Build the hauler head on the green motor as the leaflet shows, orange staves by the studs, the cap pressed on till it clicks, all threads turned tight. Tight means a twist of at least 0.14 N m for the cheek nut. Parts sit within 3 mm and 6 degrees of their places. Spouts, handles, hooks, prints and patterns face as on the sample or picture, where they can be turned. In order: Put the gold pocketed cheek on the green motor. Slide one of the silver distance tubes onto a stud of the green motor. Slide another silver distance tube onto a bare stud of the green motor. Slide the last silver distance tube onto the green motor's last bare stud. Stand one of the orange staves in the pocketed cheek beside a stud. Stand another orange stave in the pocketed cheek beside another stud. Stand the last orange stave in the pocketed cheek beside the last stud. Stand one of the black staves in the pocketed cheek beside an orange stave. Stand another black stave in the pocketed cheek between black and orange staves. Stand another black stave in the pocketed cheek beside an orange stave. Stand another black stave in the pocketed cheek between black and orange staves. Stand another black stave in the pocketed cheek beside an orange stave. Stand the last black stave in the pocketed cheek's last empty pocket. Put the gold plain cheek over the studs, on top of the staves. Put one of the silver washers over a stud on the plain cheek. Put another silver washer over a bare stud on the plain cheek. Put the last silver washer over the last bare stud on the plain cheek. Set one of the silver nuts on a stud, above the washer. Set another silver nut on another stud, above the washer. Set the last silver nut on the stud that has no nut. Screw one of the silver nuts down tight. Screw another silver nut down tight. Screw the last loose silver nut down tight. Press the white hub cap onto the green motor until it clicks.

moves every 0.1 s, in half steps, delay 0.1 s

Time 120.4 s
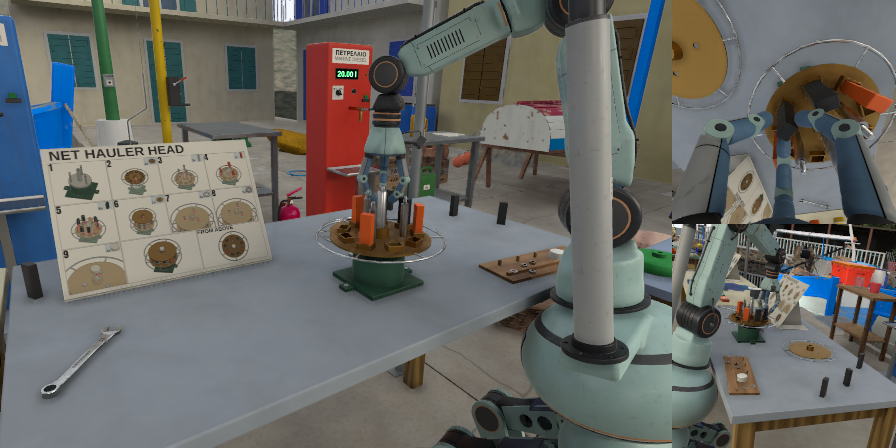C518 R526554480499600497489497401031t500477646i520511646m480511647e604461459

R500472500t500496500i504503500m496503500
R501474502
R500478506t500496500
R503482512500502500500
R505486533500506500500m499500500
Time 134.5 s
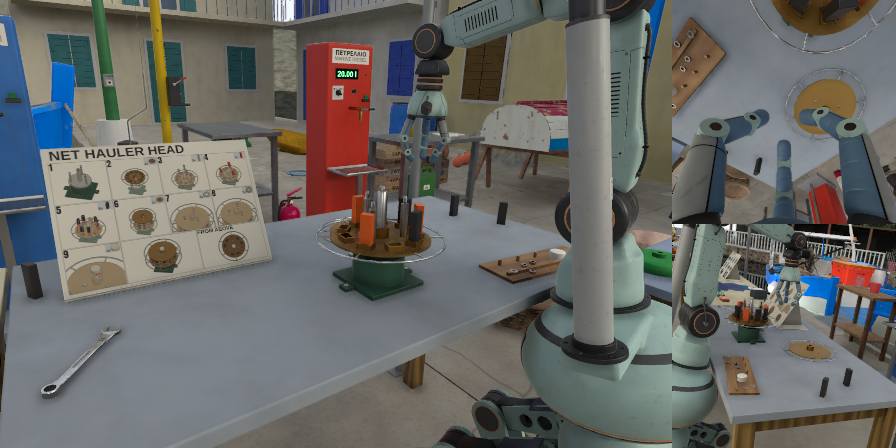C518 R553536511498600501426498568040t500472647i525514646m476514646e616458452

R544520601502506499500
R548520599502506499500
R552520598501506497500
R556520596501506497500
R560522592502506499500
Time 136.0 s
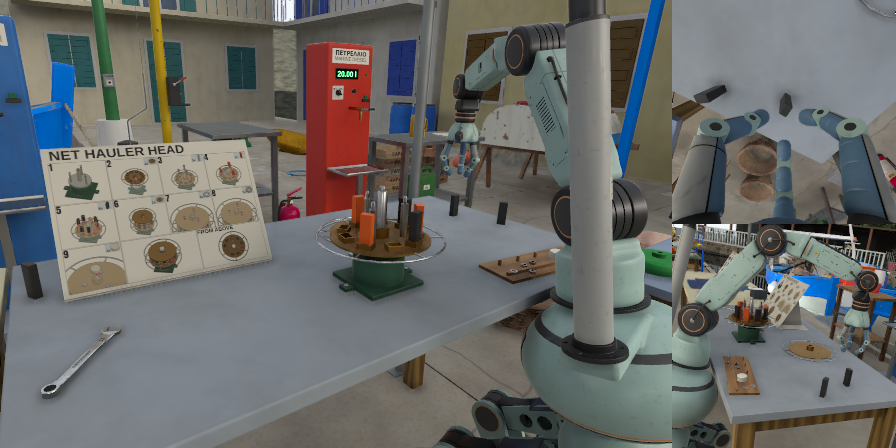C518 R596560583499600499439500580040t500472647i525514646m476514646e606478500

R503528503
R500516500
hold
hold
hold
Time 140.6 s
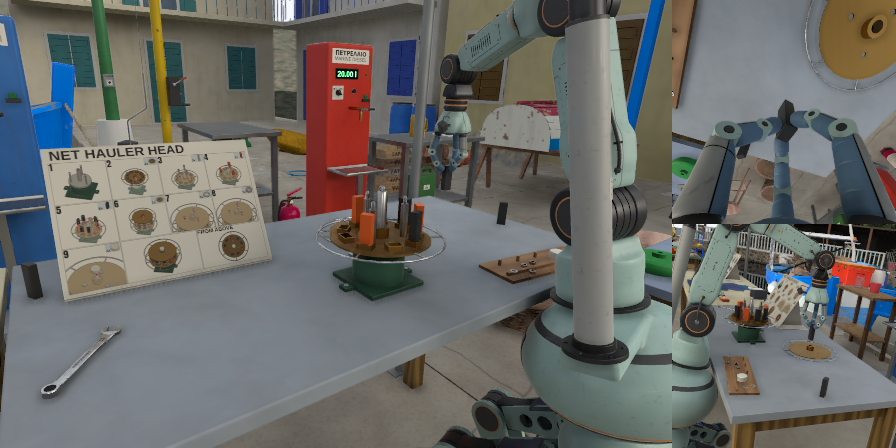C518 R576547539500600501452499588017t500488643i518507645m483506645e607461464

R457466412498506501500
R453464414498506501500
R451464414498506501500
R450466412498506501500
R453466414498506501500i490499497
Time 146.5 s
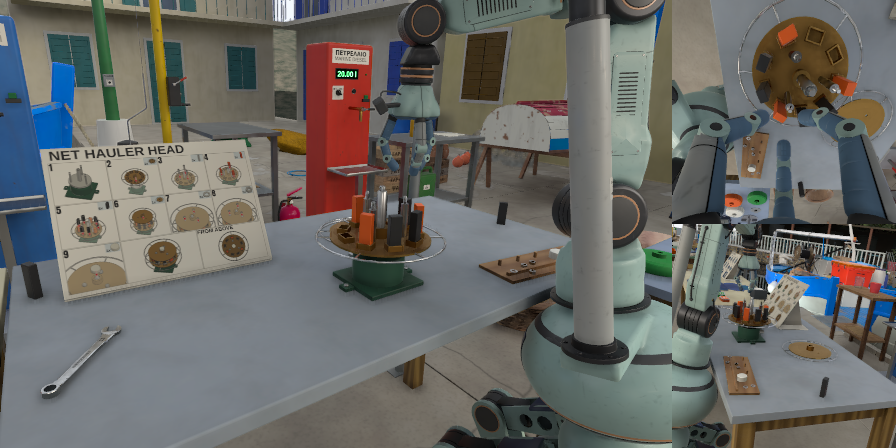C518 R537533460499600503484497599039t500472647i524514646m476513646e623458457

R543522601502510499500
R546526600502510499500
R549526596502510499500
R547524591502510499500
R542522589502510499500
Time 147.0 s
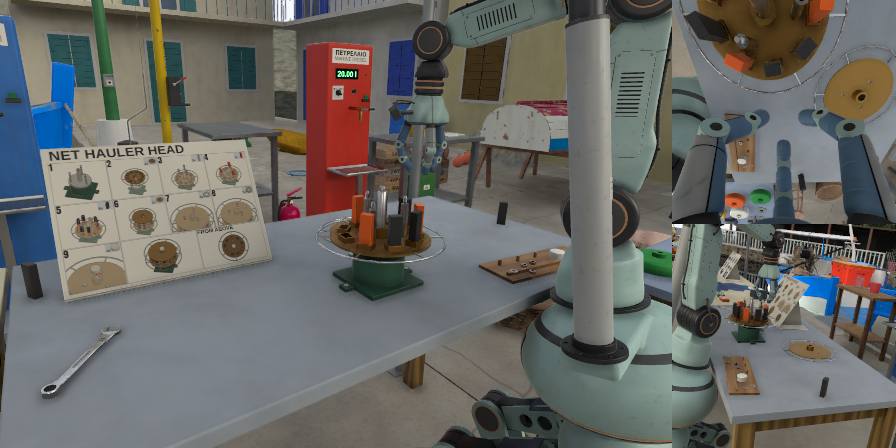C518 R549538487499600502493498600040t500472647i524514646m476513646e626458450

R542524591502508499500
R547526595500508500500
R553526595500510500500
R558524593502510499500
R558522571502508499500
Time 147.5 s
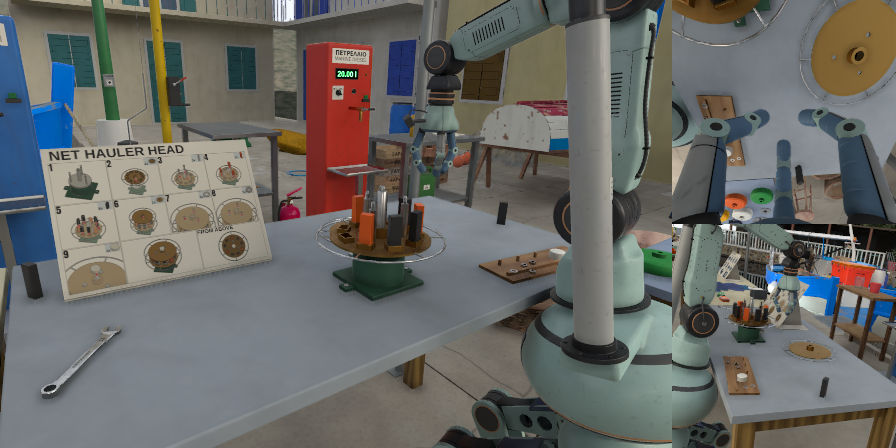C518 R561544512499600501502499600040t500472647i524514646m476513646e617458449

R561520552501508497500
R574522551501508497500
R584526556502508499500
R590526555500510500500
R593526556499512498500
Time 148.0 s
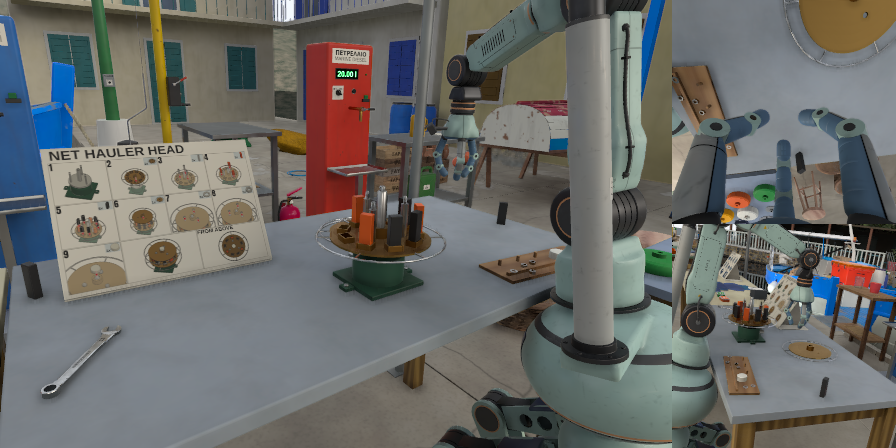C518 R580550529499600501510499600040t500472647i524514646m476513646e611459453

R592528559499510498500
R589528562501510497500
R586526566501510497500
R584526567500510500500
R583528567500510500500
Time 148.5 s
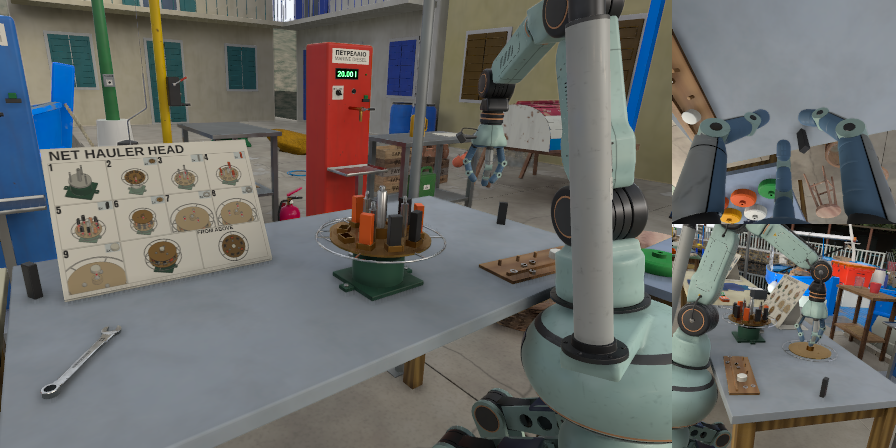C518 R605557546500600500520500598040t500472647i524514646m476513646e609461467

R583530567501510497500
R572532557501510497500
R559534547499508498500
R536526528
R514516512502502499500
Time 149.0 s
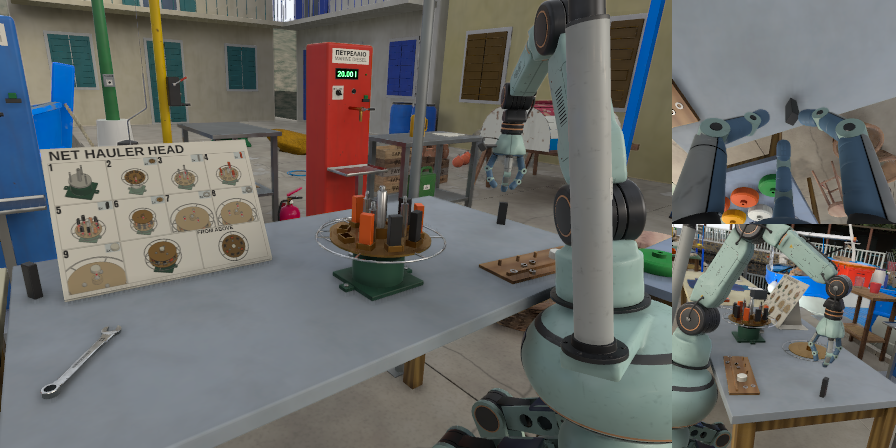C518 R625565563500600499528501596040t500472647i524514646m476513646e613468485

R503508501
R500506500
hold
hold
hold
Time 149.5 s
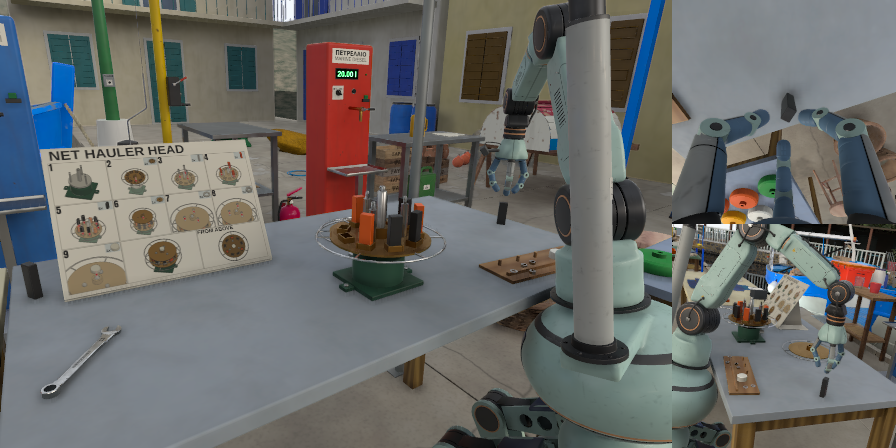C518 R627568564500600500529500596040t500472647i524514646m476513646e614469487

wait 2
R500516500
R502532499500498500500
R500540500500496500500
R500538500500496500500
R499532498
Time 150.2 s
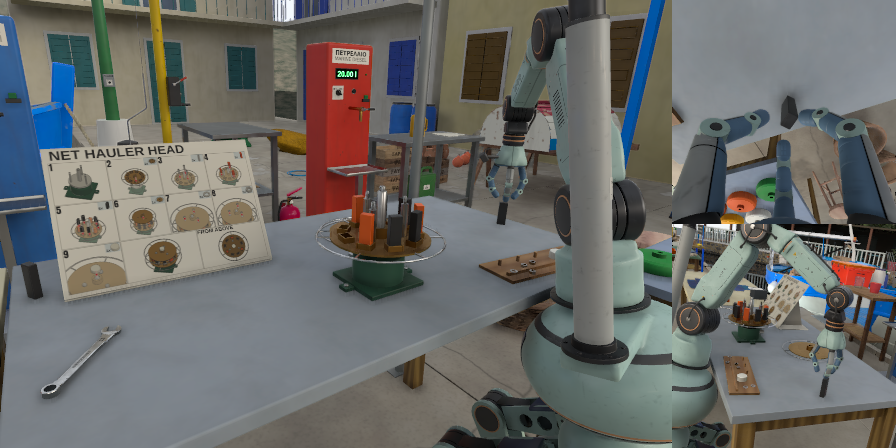C518 R627574564500600500528500596040t500472647i524514646m476513646e614470490

R500524500
R500512500
hold
hold
Rt500506500i495497500m505498500
Rt500502500i499499500m501500500
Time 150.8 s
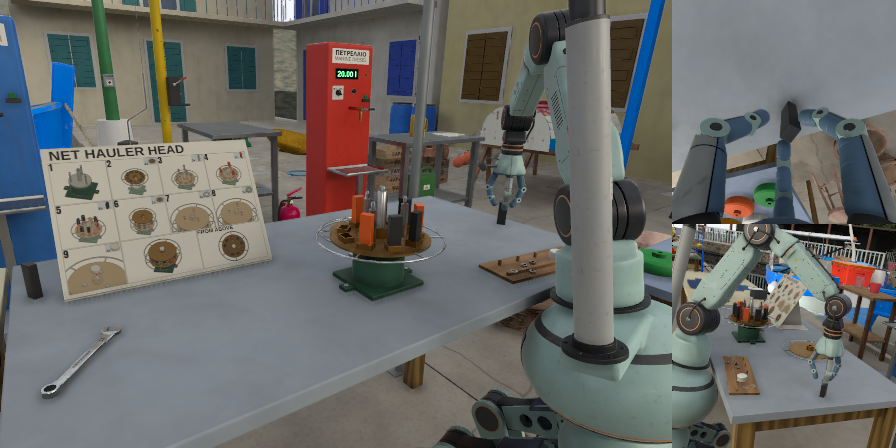C518 R627579564500600500527500596040t500472647i524514646m476513646e614471492

Rt500505498i494497498m506497498
Rt500506500i496498500m504498500
Rt500504500
Rt500503501i500500501m502499501
Rt500500499i499499499m501499499
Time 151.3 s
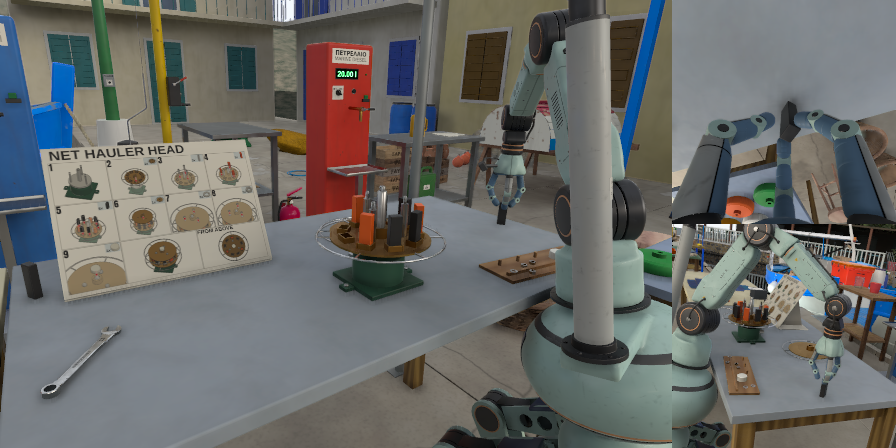C518 R627579564500600500527500596027t500480646i519511646m481511646e614471492

Rt500504498i494497497m506497497
Rt500507496i489494495m510494495
Rt500508497i488494495m511494495
Rt500505498
hold
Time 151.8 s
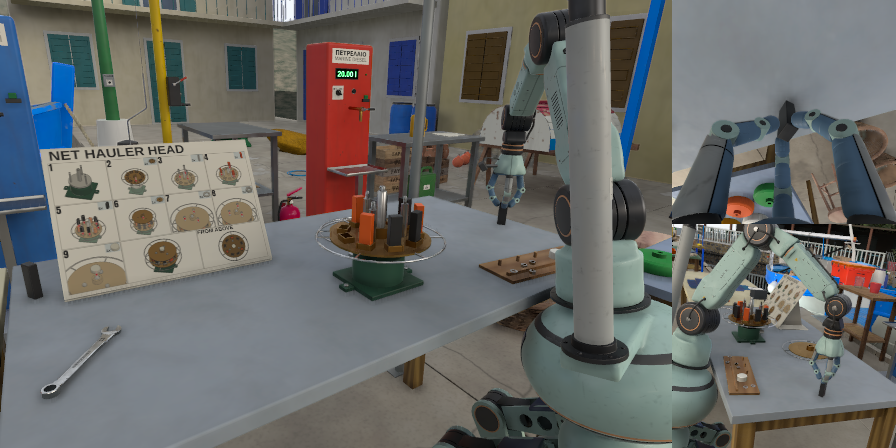C518 R627579564500600500527500596019t500487643i518507645m482507645e614471492

hold
Ri490498496
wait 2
R500490500
R500482500
R497480499500502500500
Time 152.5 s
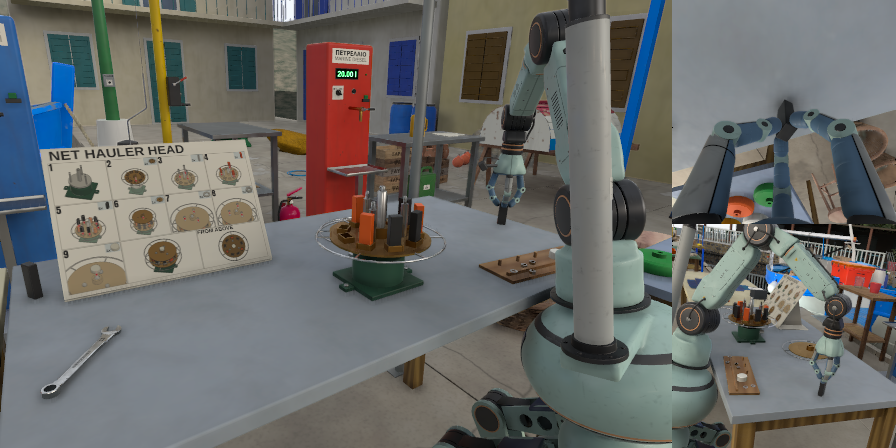C518 R627578564500600500527500596017t500488643i517506645m482506645e614471492

R492480497
R472470486500506500500
R452458473500510500500
R431454460500512500500
R420458453500512500500
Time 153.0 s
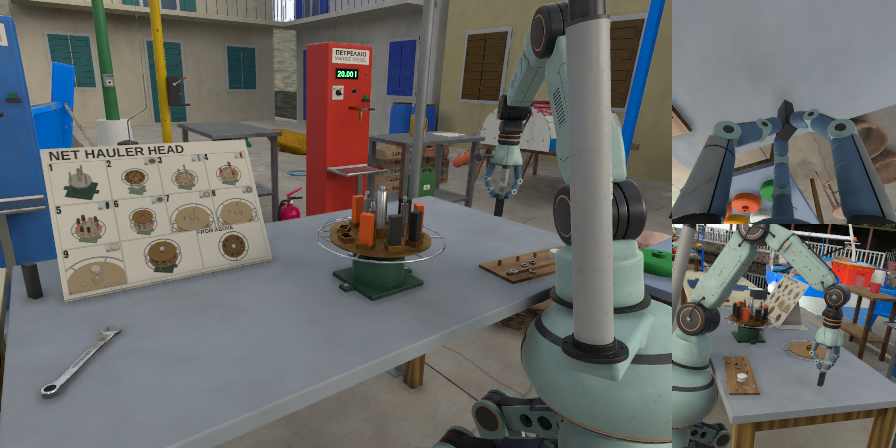C518 R621570561500600500531500595017t500488643i517506645m482506645e612468485

R414460451500512500500
R412462450500514500500
R414464449498514501500
R414462449498512501500
R413462448498512501500
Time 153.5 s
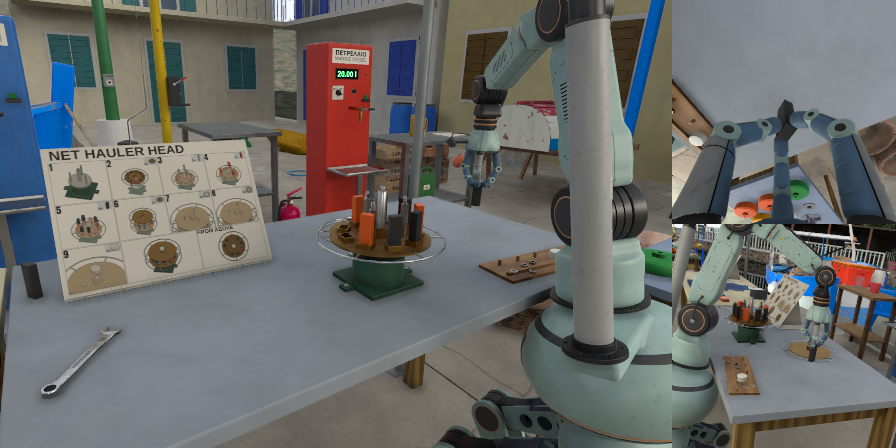C518 R598559547501600501543499590017t500488643i517506645m482506645e608462468

R416462449500514500500
R415462447500514500500
R416462444499514503500
R417462442499514503500
R421462440498512501500
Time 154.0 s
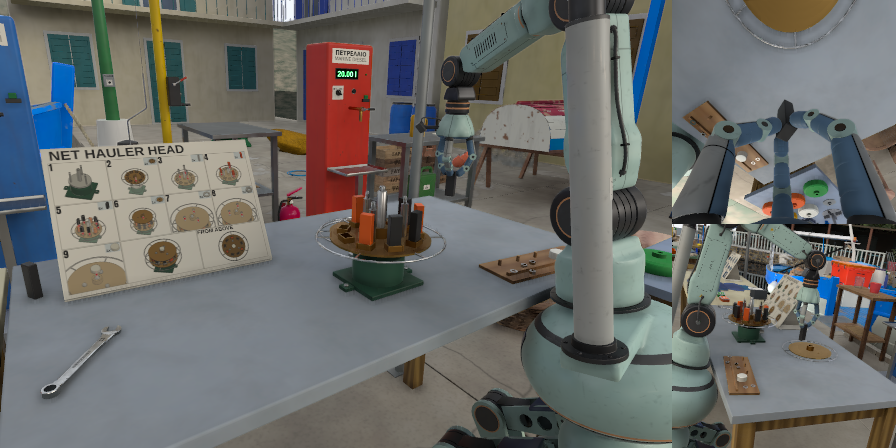C518 R575549532501600501554499584017t500488643i517506645m482506645e610459457

R420462438498512501500
R421462436498514501500
R424462432500514500500
R425462430501514502500
R429462428499512503500
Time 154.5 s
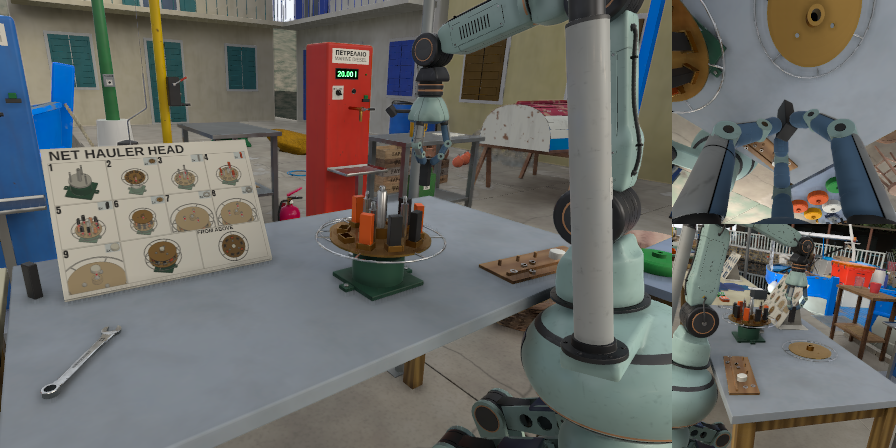C518 R554538514502600501565498576017t500488643i517506645m482506645e613459454

R432464427498512501500
R431464425498514501500
R433462422498514501500
R436462421498514501500
R438466420498514501500
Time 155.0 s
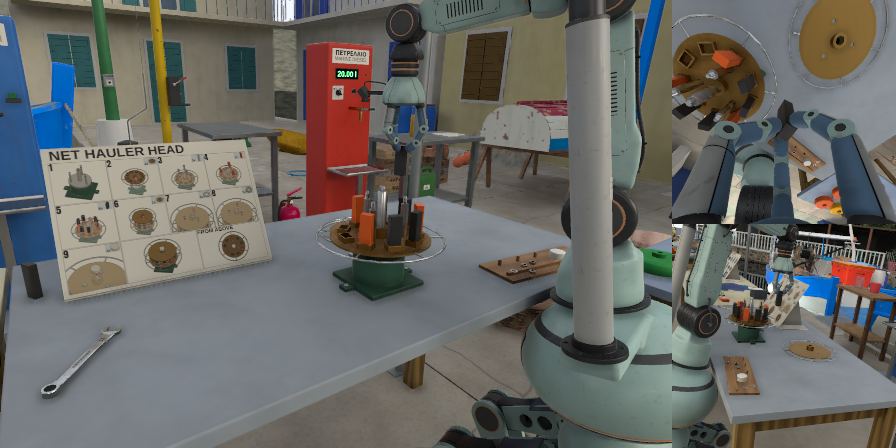C518 R535528493501600501574498567017t500488643i517506645m482506645e612459456

R437470418498512501500
R437478416500512500500m511499496
R436492414500514500500
R438506413498514501500
R443530420498514501500
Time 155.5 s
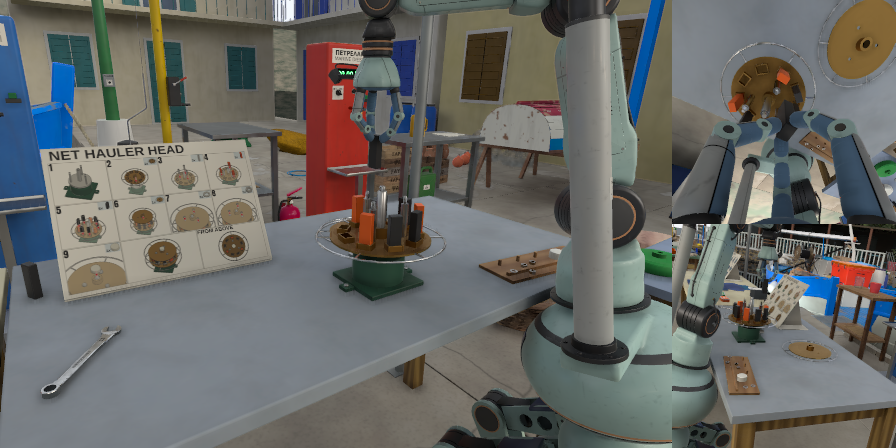C518 R518521470502600502582498557017t500488643i517506645m482506645e603461458

R450554432498514501500m510498496
R460578447498512501500
R475590465498512501500
R488584481498512501500
R496570491500508500500
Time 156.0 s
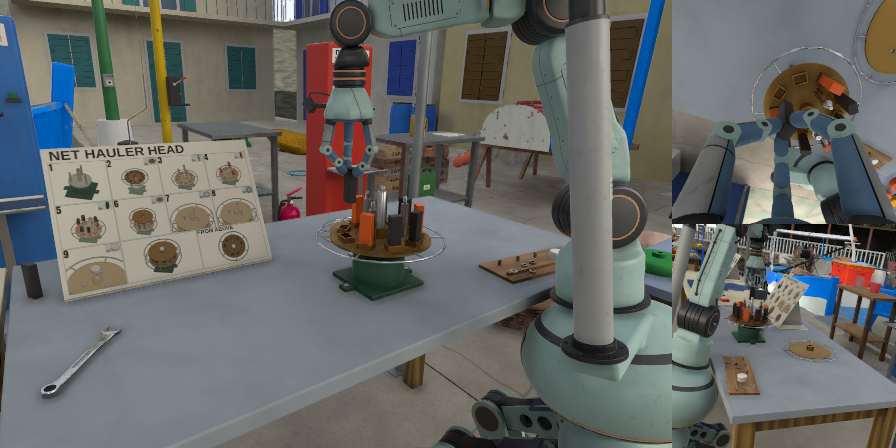C518 R506537453502600501588498547017t500488643i517506645m482506645e591464456

R498548496501506502500
R499530498
R500514500
R501506502
hold
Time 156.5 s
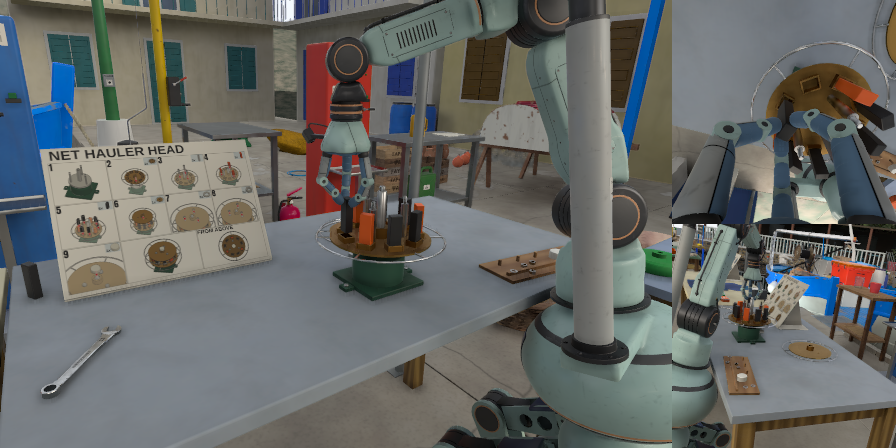C518 R505549452501600501591498542017t500488643i517506645m482506645e588465456

R500500500
hold
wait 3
R500504500499502498500
R500506500
R500506500
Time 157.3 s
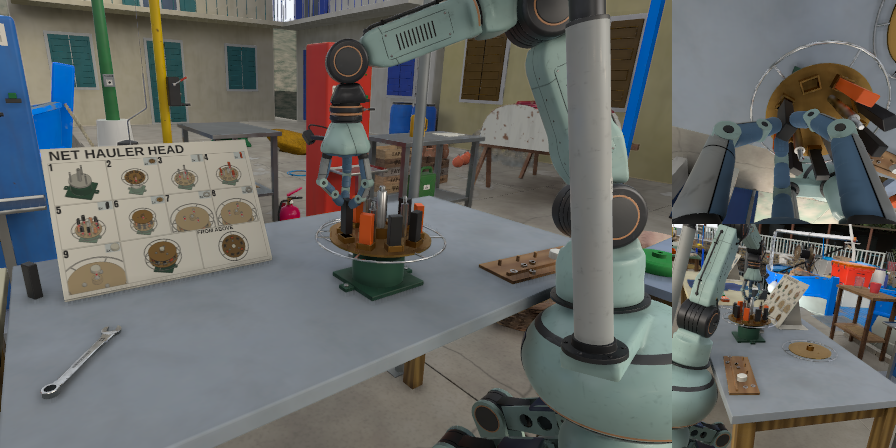C518 R505550452502600501591498542017t500488643i517506645m482506645e588465456

R500506500
R500508500
R500510500
R500512500
R500510500i489499496
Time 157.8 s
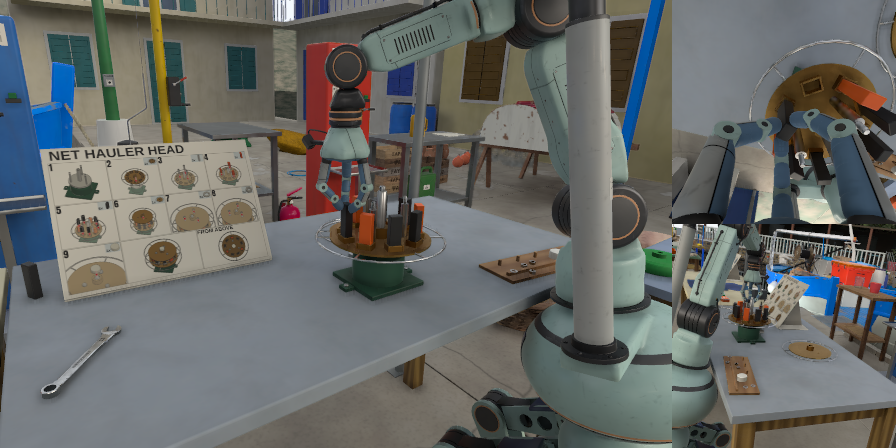C518 R505552452502600500591498541017t500488643i517506645m482506645e587466456

R500510500
R500508500i495499498m505499498
Ri500499500m501500500
Rt500498500i502501500m498501500
Rt500497500i502502500m498502500
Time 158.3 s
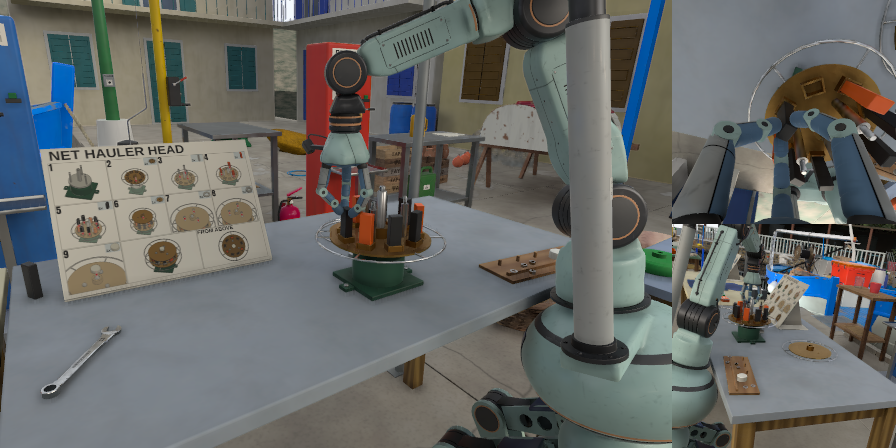C518 R505554452502600500591498541018t500488643i518506645m481506645e586466456

hold
Ri501501500
Ri500499500
Rt500496502i500501501m501501501
Rt500493503i500503501m500502501
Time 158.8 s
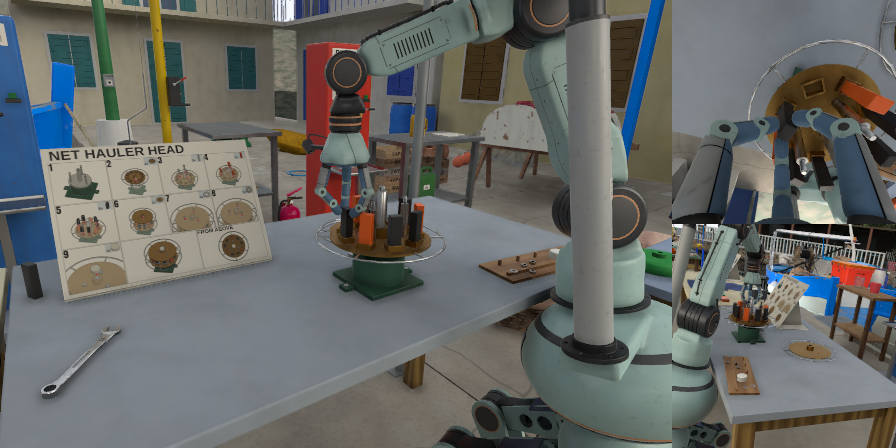C518 R505554452502600500591498541023t500485643i520508645m479508645e586466456

Rt500493503m500503501
hold
R500494500t500497501i501502501
R500482500
R500466500
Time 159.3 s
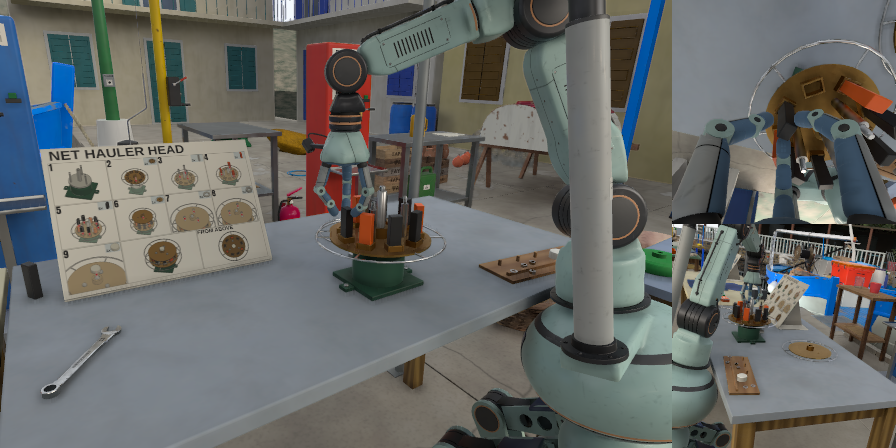C518 R505553452502600500591498541030t500477646i520511646m480511646e586466456

R500450500
R500446500m500501500
R499450498
R499464498
R500482500
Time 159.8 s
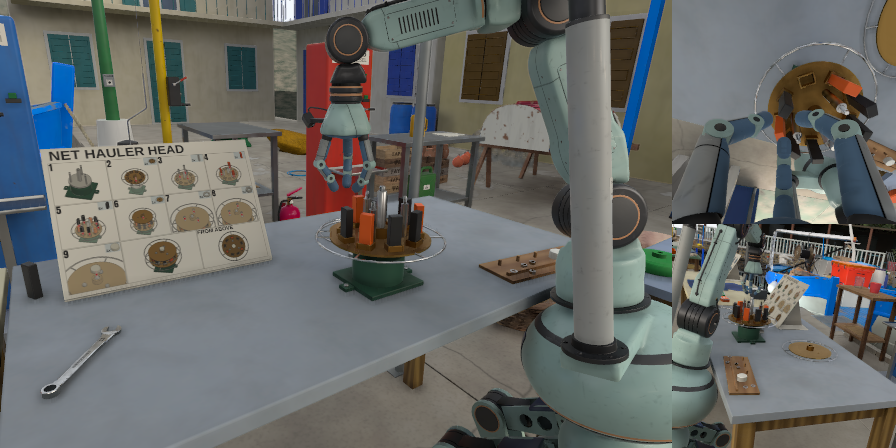C518 R505540452502600500591498541031t500477646i520512647m480512646e589465456

hold
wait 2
B500501500
B500503499
B500506499
B500509499
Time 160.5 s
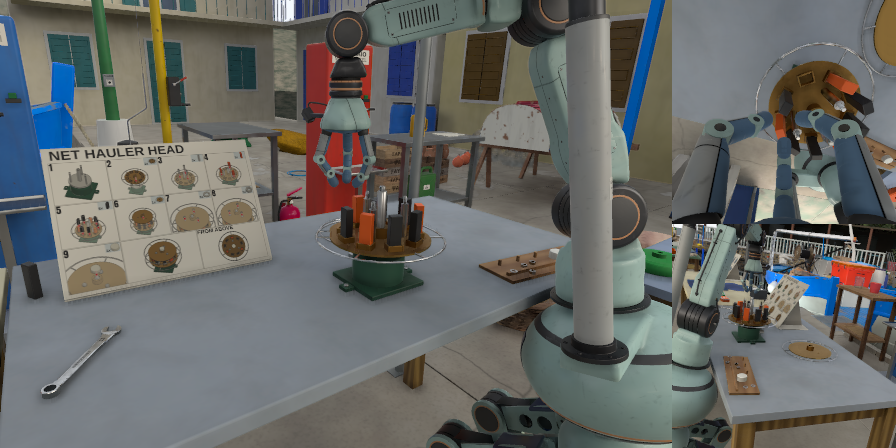C518 R505539452502600500591498541031t500477646i520512647m480512646e589465456

B500511498
B501513497
B501515497
B500518497
B500520497
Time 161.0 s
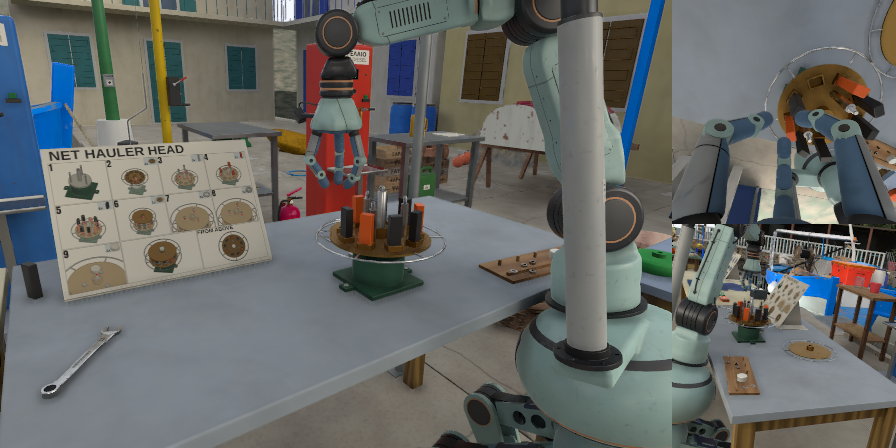C518 R500539448502600500591498541031t500477646i520512647m480512646e584465452

B500522496
B501524495
B501525495
B501527495
B501530495
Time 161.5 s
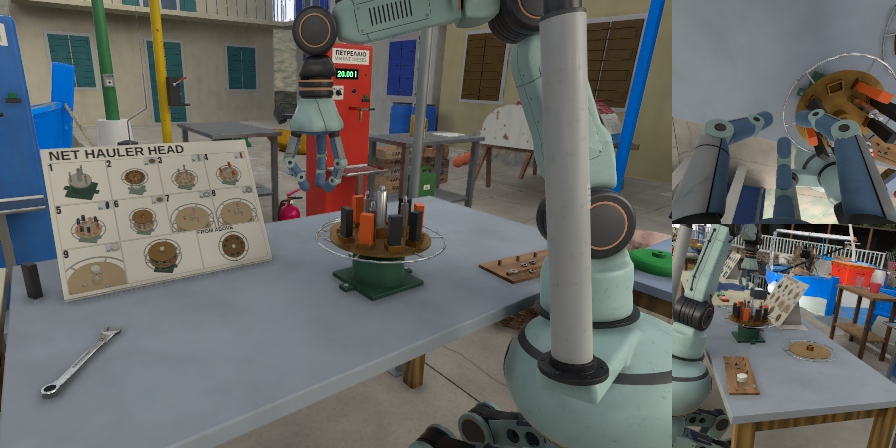C518 R491539441502600500592498539031t500477646i520512647m480512646e575465444

B501531494
B500532494
B500534494
B501535494
B501536493
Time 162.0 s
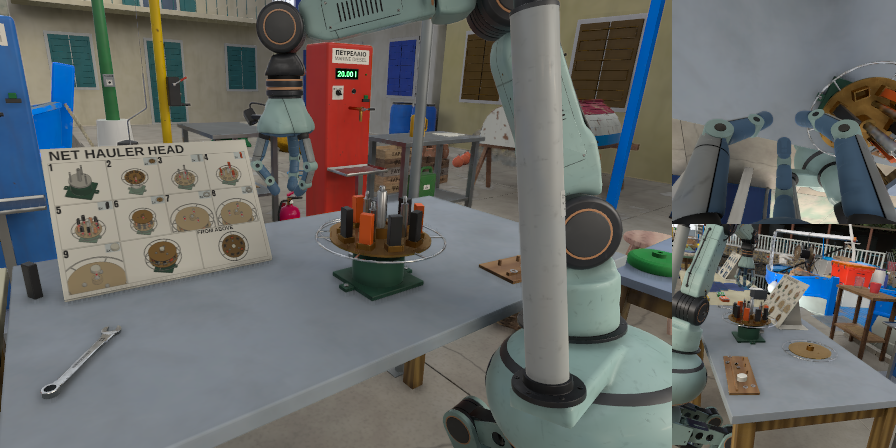C518 R479539432502600500593498537031t500477646i520512647m480512646e563465433

B501537493
B501538493
B501539493
B501540493
B501540493
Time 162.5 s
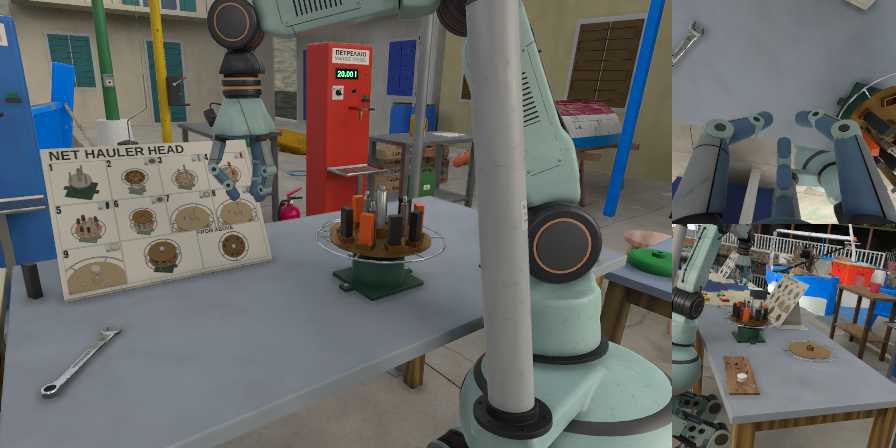C518 R463539422502600500594498535031t500477646i520512647m480512646e547465420

B501539493
B501540493
B501539493
B501538492
B502539492
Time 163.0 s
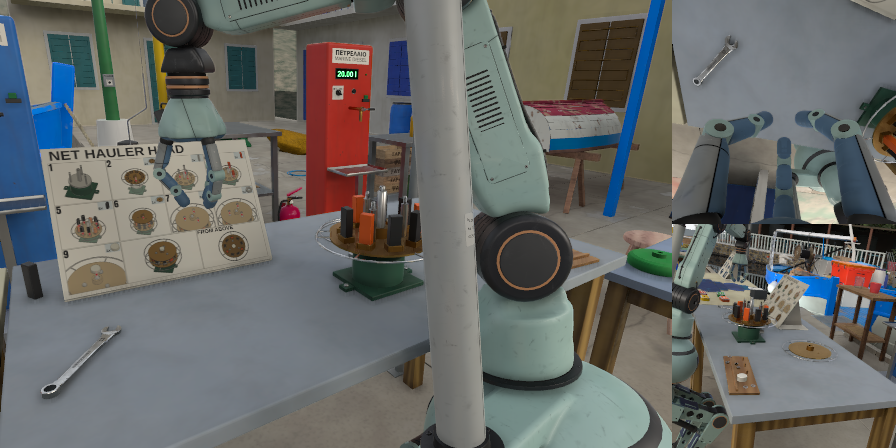C518 R446539411502600500595498532031t500477646i520512647m480512646e530465407

B501538493
B501538494
B501537493
B501536493
B501534494
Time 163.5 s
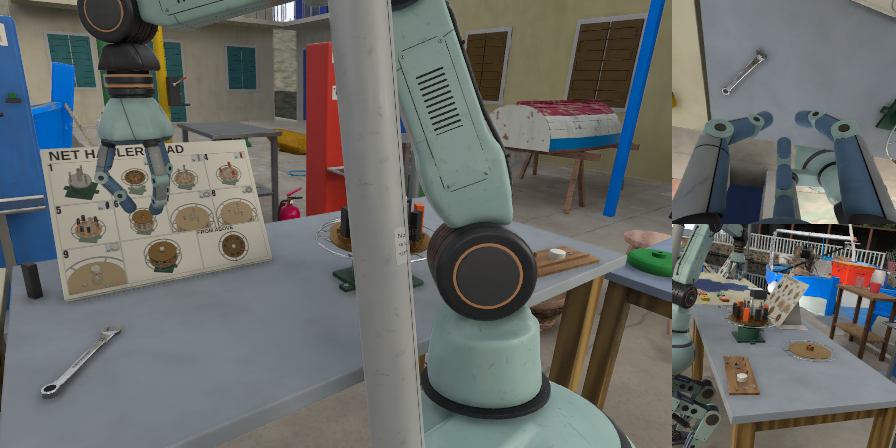C518 R430539401502600500596498529031t500477646i520512647m480512646e513465395

B501534494
B501532494
B501531494
B500529495
B500527495
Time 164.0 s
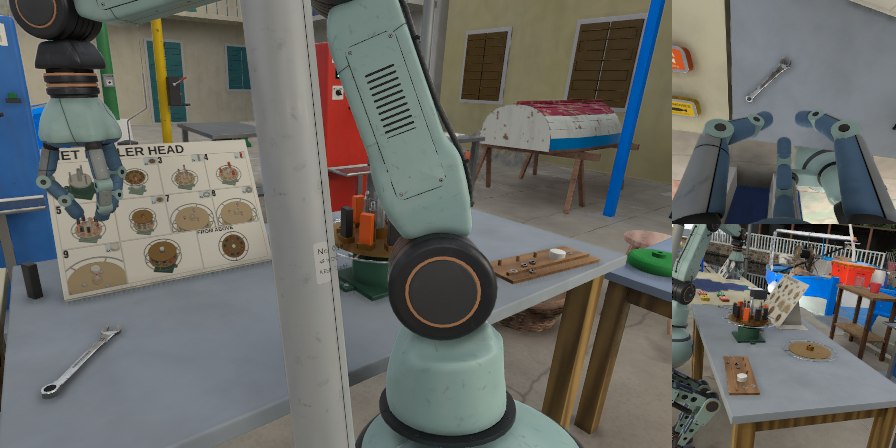C518 R415539393502600500596498527031t500477646i520512647m480512646e499465385

B501525495
B501523496
B501521496
B500519497
B500517497
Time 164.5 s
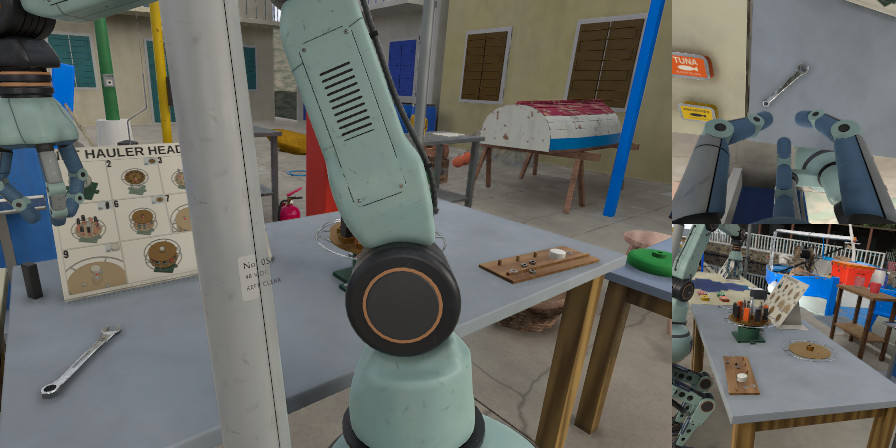C518 R404539388502600500597498525031t500477646i520512647m480512646e488465378

B500515497
B500513497
B500510498
B501508499
B501505499
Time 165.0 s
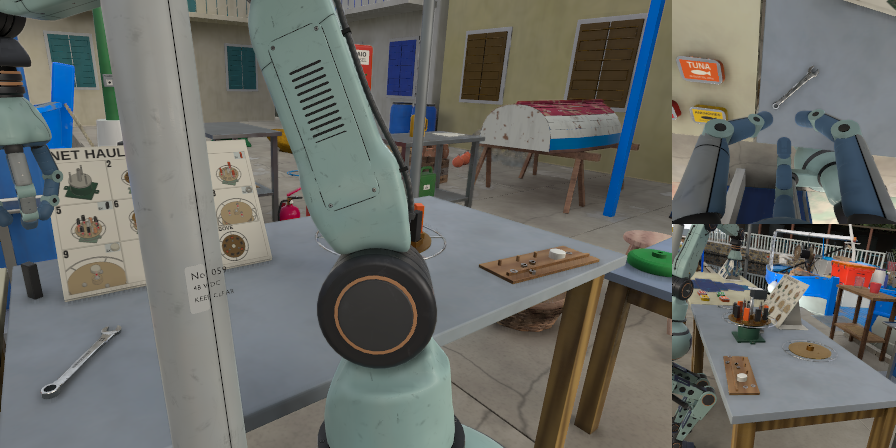C518 R398539384502600500597498524031t500477646i520512647m480512646e481465373

hold
hold
hold
hold
hold
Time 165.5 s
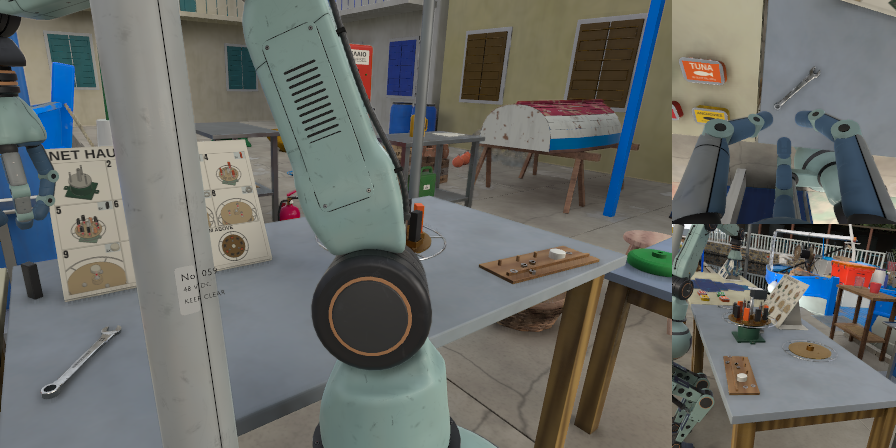C518 R397539384502600500597498524031t500477646i520512647m480512646e480465373

R500498500t500495500i504502499m496502500
R500494500500498500500
R499492503500496500500i503502500
R496492506500496500500
R489494511500494500500
R484498518500490500500
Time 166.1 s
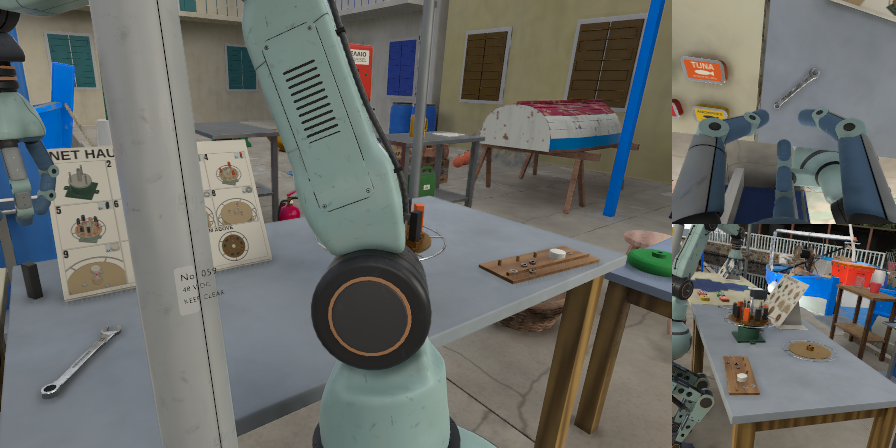C518 R397537385502600500596498526040t500472646i524514646m476514646e480465373

R467512540500480500500
R451528560498470501500
R442540568498466501500
R443544570501464502500
R443546570501464502500
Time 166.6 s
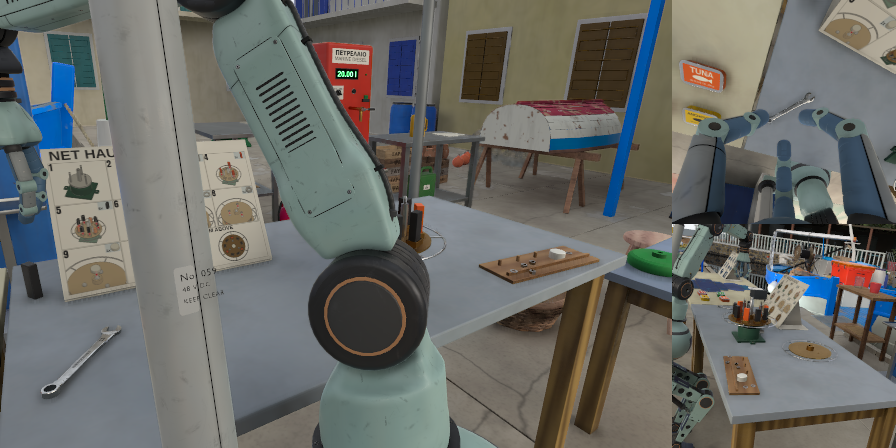C518 R386542396502600499589498546040t500472646i524514647m476514646e468471377

R441546570501464502500
R441546570501464502500
R443546570501464502500
R443546570499462503500
R444546567500464504500
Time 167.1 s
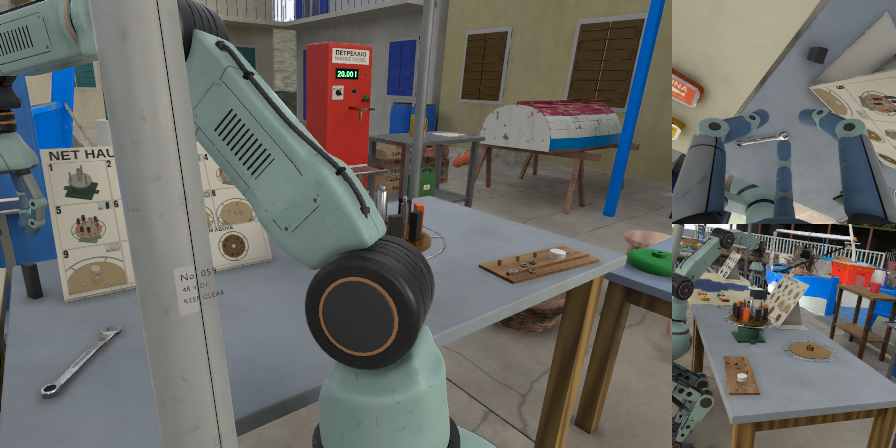C518 R370554416502600500567499574040t500472646i524514647m476514646e450488386

R449550560502466504500
R456550551501470502500
R473536533501480502500
R488520514501490502500
R497506503
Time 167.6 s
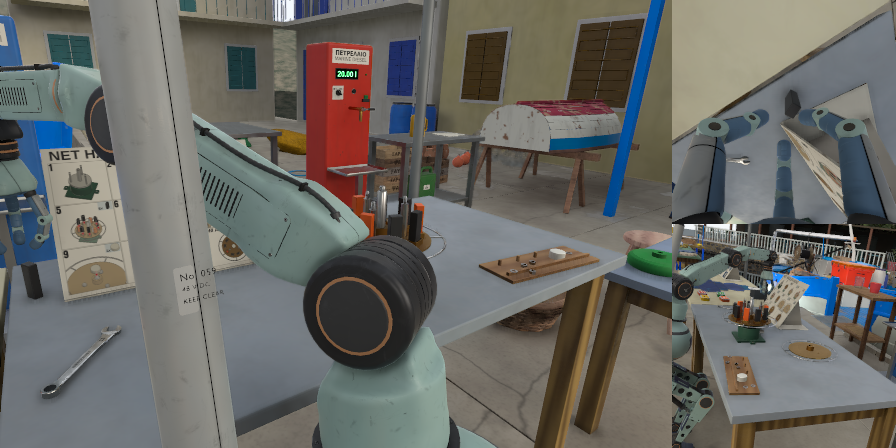C518 R357567430500600499544500590040t500472646i524514647m476514646e436512394

R498504501500498500500
hold
hold
hold
R500500500
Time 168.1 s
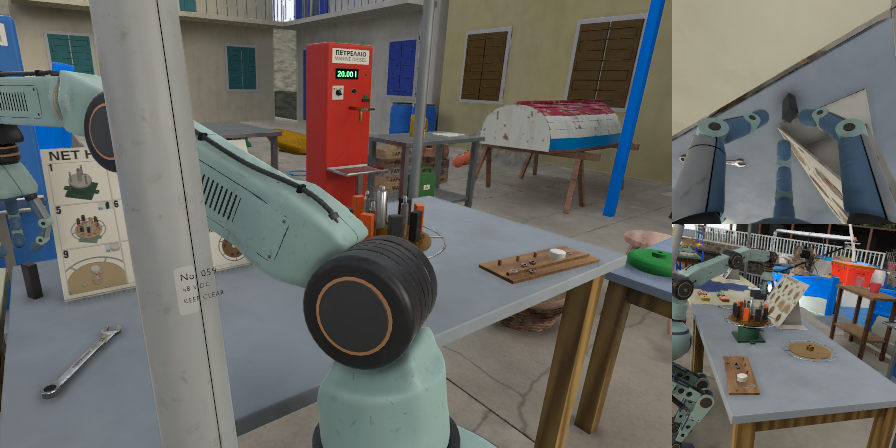C518 R357568431500600500542500591040t500472646i524514647m476514646e435514395

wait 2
R501516502500502500500
R501530502500504500500
R501538502500504500500
R500538500
R500532500
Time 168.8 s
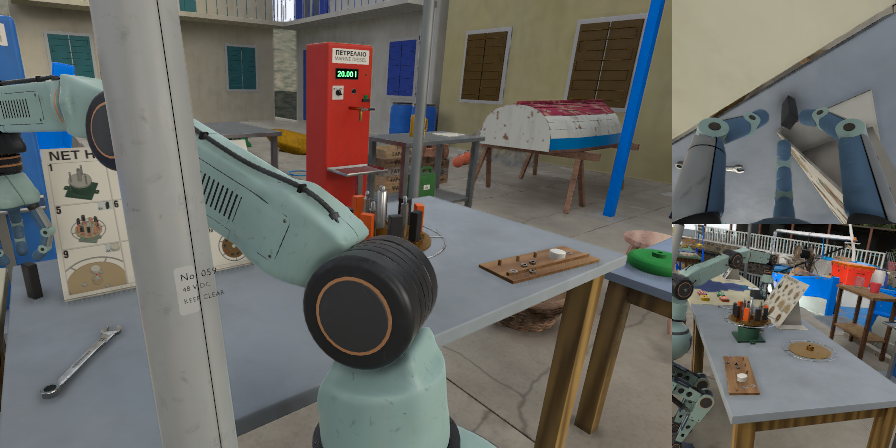C518 R357573431500600500543500590040t500472646i524514647m476514646e436513395

R500522500
R500512500
hold
hold
Rt500505500i495497500m505497500
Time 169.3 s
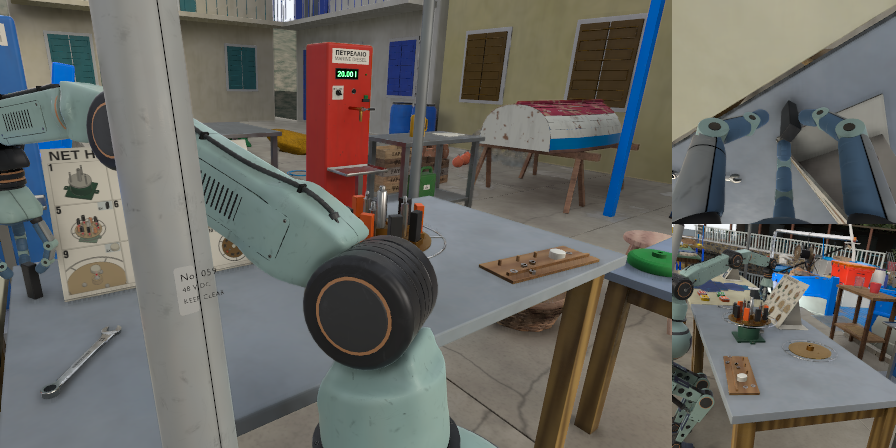C518 R357578431500600500544500590040t500472646i524514647m476514646e436513395

Rt500503500i498499499m501499500
Rt500504499i494496498m506497498
Rt500504500i496498500m504498500
Rm503498501
Rt500503501i502501501m499500501
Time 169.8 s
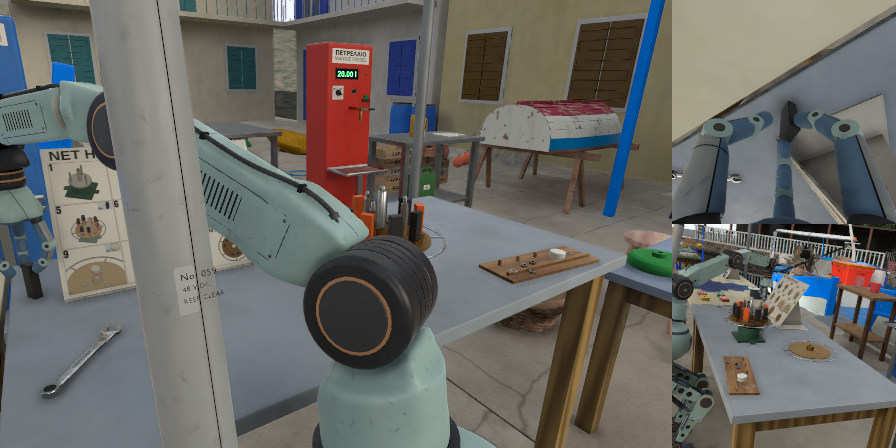C518 R357578431500600500544500590029t500477646i519511646m481511646e436513395

Rt500504500m498501500
Rt500501500i498499499m502499499
Rt500503498i492496497m507496497
Rt500506497i488493495m512493495
Rt500501500i499500500m501500500
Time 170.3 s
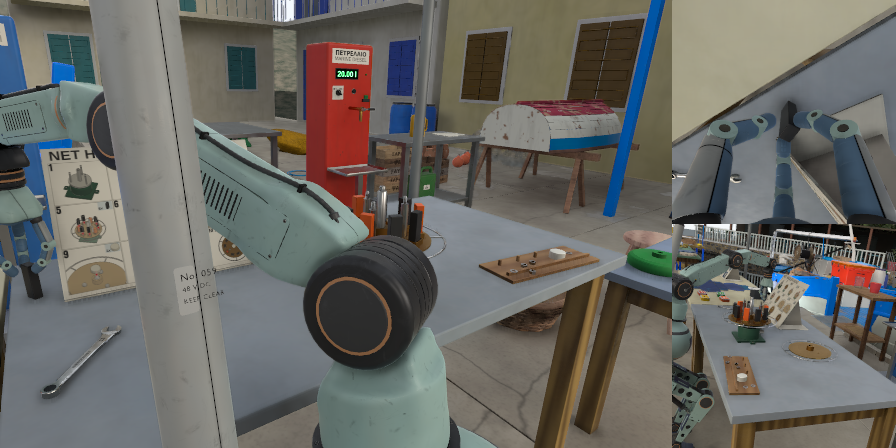C518 R357578431500600500544500590024t500482645i518510646m482509646e436513395

Rt500502500i495499499m505499499
Rt500504498i491497496m509498496
Rt500507497i488495495m512495495
Rt500505498i489496495m511496495
hold
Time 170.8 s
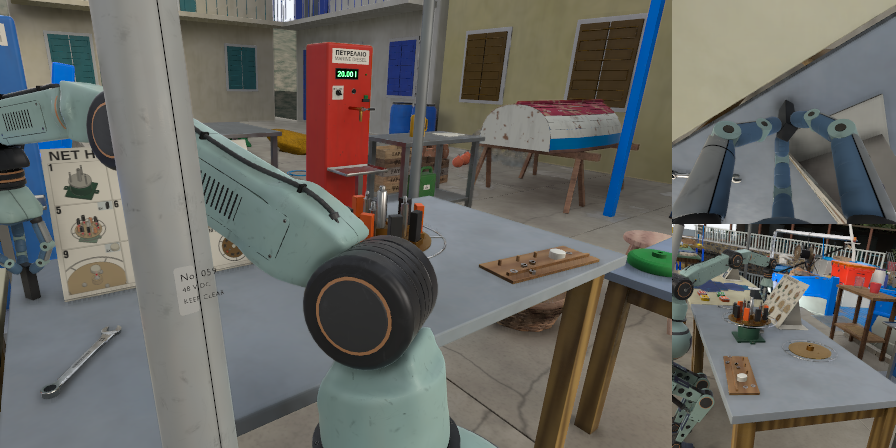C518 R357578431500600500544500590017t500489643i518507645m482507645e436513395

hold
hold
R500490500
R502478499
R509464496
